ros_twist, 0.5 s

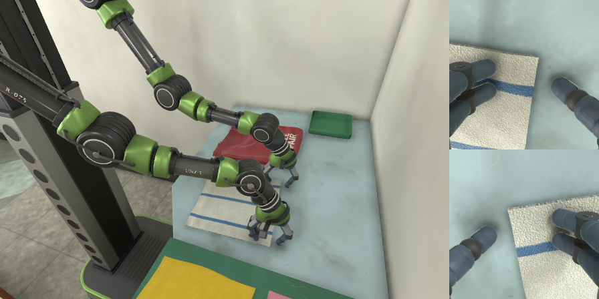R 689 -44 19, -7 0 -100, -100 -1 7, 47, tips 0 -33 146, 12 32 146, -12 32 147. L 669 190 18, -7 -1 -100, 99 11 -7, 47, tips 0 32 145, 12 -32 146, -12 -32 147. Base. Camera 768 -481 676, -33 73 -60, 93 37 -6

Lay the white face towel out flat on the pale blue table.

right_twist: {linear: {x: 0.000, y: 0.000, z: 0.000}, angular: {x: 0.00, y: 0.00, z: 0.00}}
right_gripper: {position: 0.038}
right_thumb: {thumb_x: 0.000, thumb_y: 0.011, thumb_z: 0.000}
right_index: {index_x: 0.000, index_y: -0.008, index_z: 0.002}
right_middle: {middle_x: 0.000, middle_y: -0.010, middle_z: 0.000}
left_twist: {linear: {x: 0.001, y: 0.000, z: -0.001}, angular: {x: 0.00, y: 0.00, z: 0.00}}
left_gripper: {position: 0.038}
left_thumb: {thumb_x: 0.000, thumb_y: -0.011, thumb_z: 0.000}
left_index: {index_x: 0.000, index_y: 0.010, index_z: 0.000}
left_middle: {middle_x: 0.000, middle_y: 0.010, middle_z: 0.000}
cmd_vel: {linear: {x: 0.000, y: 0.000}, angular: {z: 0.000}}
